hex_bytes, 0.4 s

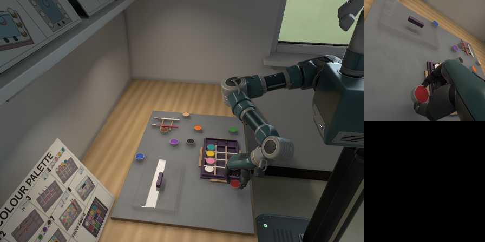R 193 723 659, -1 100 -1, -85 0 53, 17, tips 15 24 124, 15 68 125, 7 43 64, -10 41 57, -22 41 52. Base. Camera 798, 1 57 82, 100 -1 0

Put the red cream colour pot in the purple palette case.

5BBAFD80D8167F0B0DFA280080080080080080080080D7F980280C7F27FC80C7F7800800800
